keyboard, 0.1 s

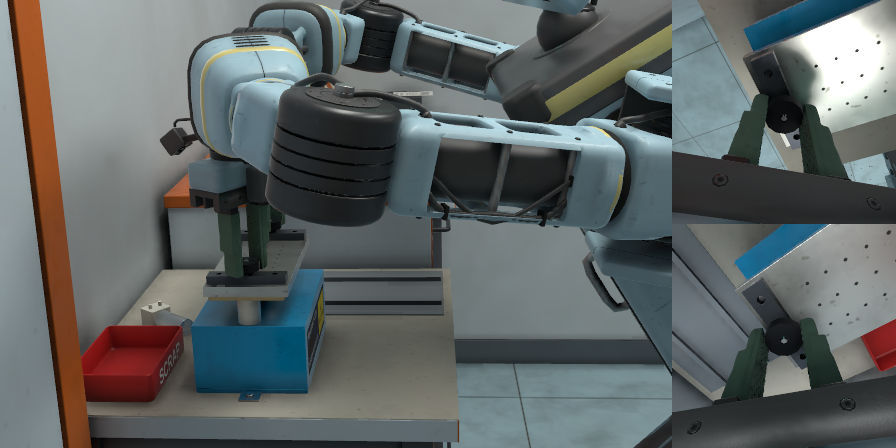R -97 333 1204, -1 100 0, -42 0 -91, 29. L -113 335 1037, 0 100 0, 64 0 77, 28. Base. Camera 1290, -1 27 96, 100 4 0

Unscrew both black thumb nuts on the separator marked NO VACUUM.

R> q13 x29 L> q13 x28
